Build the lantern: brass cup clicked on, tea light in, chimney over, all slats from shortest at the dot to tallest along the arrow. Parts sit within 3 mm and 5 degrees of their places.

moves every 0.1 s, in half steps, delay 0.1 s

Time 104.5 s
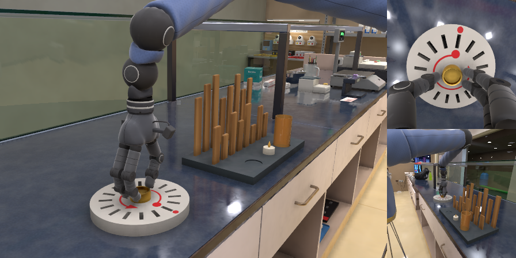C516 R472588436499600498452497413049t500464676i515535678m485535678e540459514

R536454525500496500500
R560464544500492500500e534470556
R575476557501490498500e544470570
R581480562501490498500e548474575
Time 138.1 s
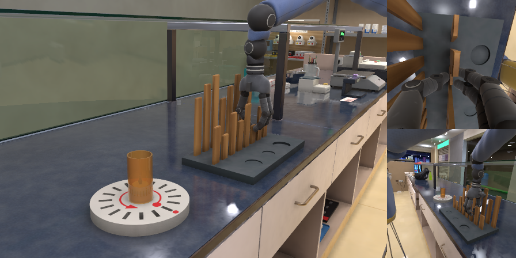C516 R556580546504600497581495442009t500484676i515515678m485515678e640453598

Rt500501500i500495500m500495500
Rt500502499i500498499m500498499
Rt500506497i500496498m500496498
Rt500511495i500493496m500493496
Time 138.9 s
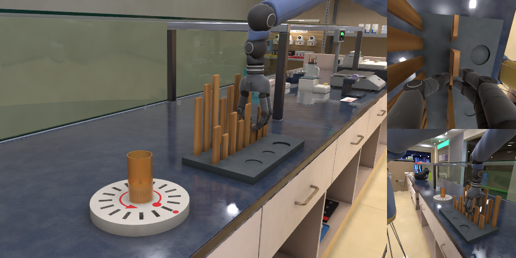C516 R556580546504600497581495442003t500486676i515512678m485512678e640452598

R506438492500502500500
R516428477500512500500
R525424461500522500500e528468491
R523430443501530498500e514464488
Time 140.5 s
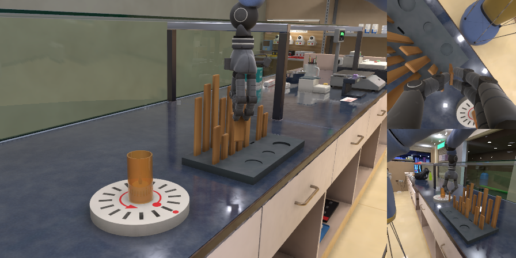C516 R533557486501600496513495401003t500487676i515512678m485512678e593434568

R439510409499530502500e418514443
R440508407499530502500e420518439
R441508410499530502500e424518437
R441510410499530502500e428520435
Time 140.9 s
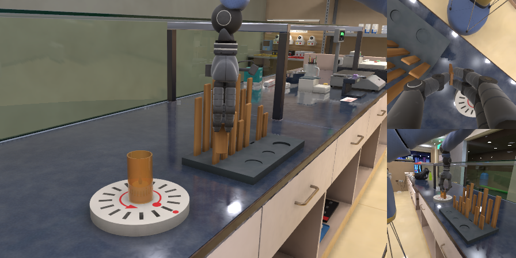C516 R520560469500600496492496400003t500487676i515512678m485512678e578435557

R441508410499530502500e430522432
R441510410499532502500e433524429
R441510410499532502500e437526427
R441512410499530502500e439528423
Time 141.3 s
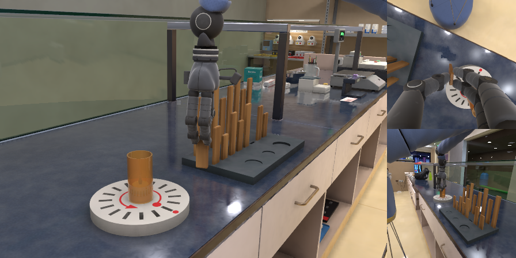C516 R507562449499600496469496405003t500487676i515512678m485512678e562439540

R444514412499528502500e443530424
R449516423500526503500e450530431
R457518436500522503500e460530443
R472524453499514502500e470530459
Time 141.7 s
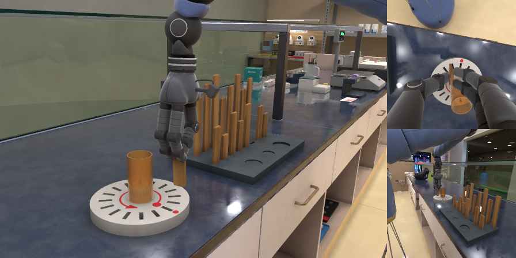C516 R494566431498600496448496414003t500487676i515512678m485512678e549444522

R483530471499508502500
R492524487499504502500
R501516496
R503508500
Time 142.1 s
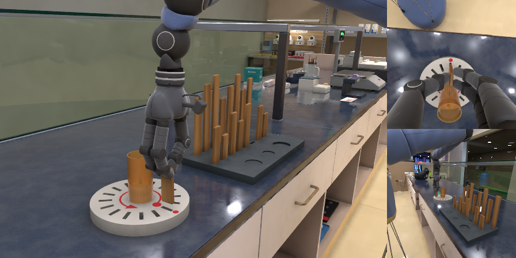C516 R489572424498600496442495419003t500487676i515512678m485512678e544450516

hold
hold
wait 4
R500500497
R497502498
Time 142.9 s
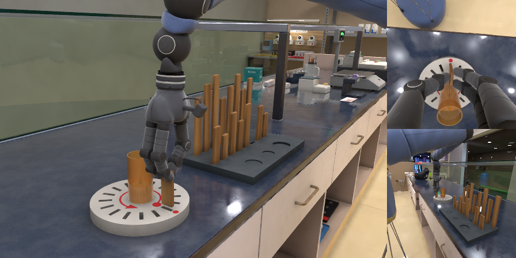C516 R489573424497600496442495419003t500487676i515512678m485512678e544451516

R497504498
R500504497
R501504498
R501504498
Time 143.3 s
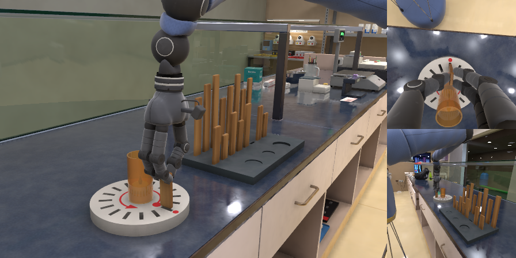C516 R489574424497600496442495419003t500487676i515512678m485512678e544452516

R501506498
R501508498
R502508497
R504508498500500503500
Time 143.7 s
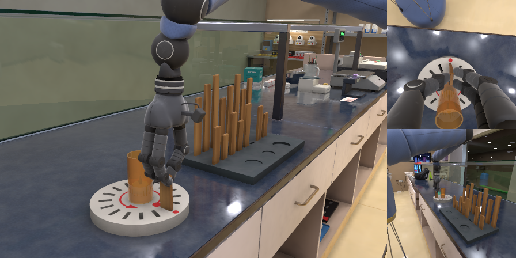C516 R489576424497600496442495419003t500487676i515512678m485512678e543453516

R504508498
R504508498500500503500
R504508498500498503500
R504508498500498503500
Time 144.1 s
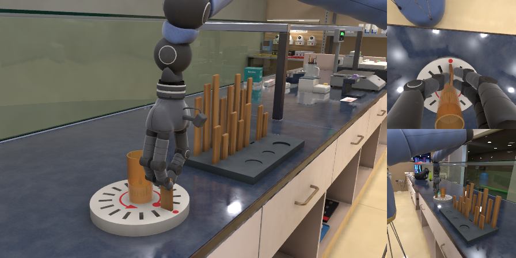C516 R489578424496600496442494419003t500487676i515512678m485512678e543454516

R502508497500500503500
R501506498
R501502498
hold
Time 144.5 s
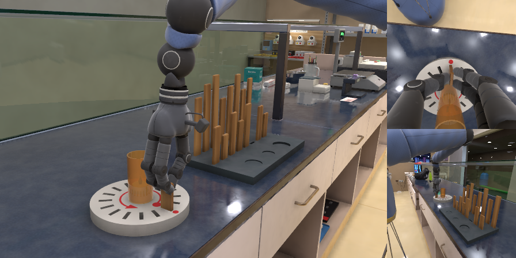C516 R489580424494600496443493418003t500487676i515512678m485512678e543455517

hold
Rt500505498i500496499m500496498
Rt500501500i500499500m500499500
Rt500498500i500502500m500502500
Rt500497500i500503500m500503500
Rt500497500i500503500m500503500
Ri500502500
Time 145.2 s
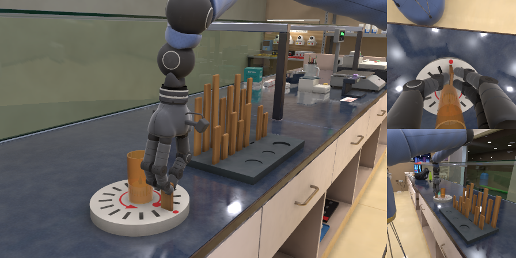C516 R489580424494600496443493418007t500485676i515514678m485514678e543455517

Ri500502500m500502500
Rt500499500
R501490498t500499500
R501476498i500501500m500501500e504484498
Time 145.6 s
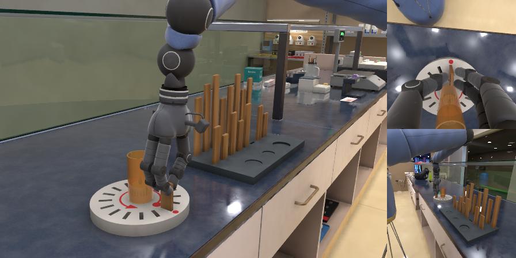C516 R489580424494600496443493418012t500482676i515517678m485517678e543455517

R502462501500498500500t500495500i500505500m500505500e510474502
R507448507500494500500e516468511
R513450526500486500500e525468530
R522460549500474500500e534470548
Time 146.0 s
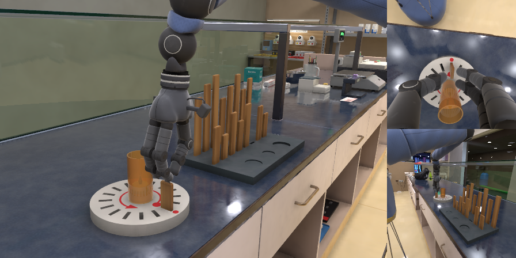C516 R490571425494600496446493416020t500478676i515521678m485521678e545449518

R530474562501466498500e538476558
R531478568501464498500e541476560
R531482568501464498500e542478559
R531484568501464498500e543480557
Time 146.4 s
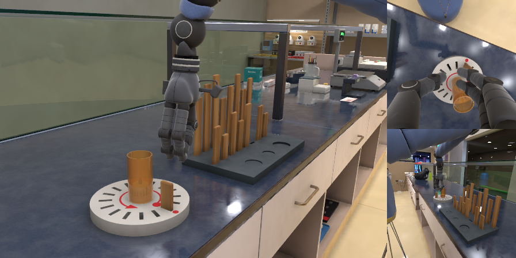C516 R496566440495600494469493405022t500477676i515522678m485522678e554443529

R530484565501464498500e543482554
R530486565501462498500e544484553
R530486565501462498500e544482548
R530486565501464498500e545482544
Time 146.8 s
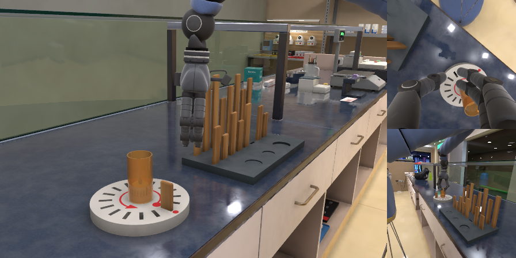C516 R503563455498600493497493400022t500477676i515522678m485522678e564438542

R530486565503464500500
R530486565503464500500
R529486567502464497500
R529486567502464497500e545482534
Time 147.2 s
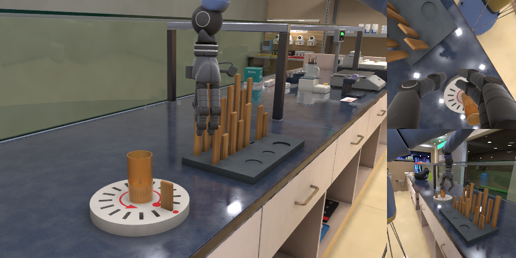C516 R510560470500600494525494403022t500477676i515522678m485522678e575433552

R530488565503464500500e547480530
R531490563503464500500e549482532
R531492563503464500500
R531498563503464500500
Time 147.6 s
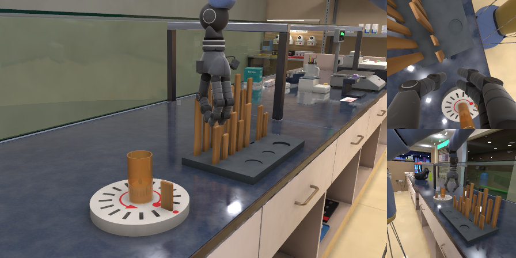C516 R517558486502600495551495414022t500477676i515522678m485522678e586429559

R533508562503464500500
R534518560501464498500e539504532
R533528555501466498500e531508529
R528536544502470501500e521516527
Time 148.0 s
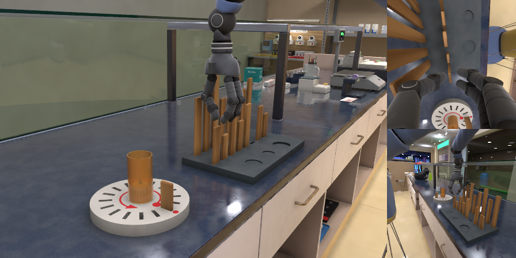C516 R524561500504600496573495432022t500477676i515522678m485522678e596428567

R518536530502480501500
R509528511
R503516500501498498500
hold
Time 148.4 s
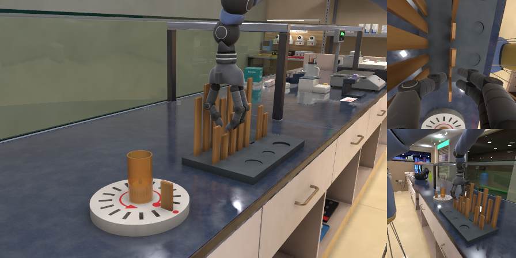C516 R528569506504600497581495442022t500477676i515522678m485522678e599432571

hold
hold
R501498498
hold
hold
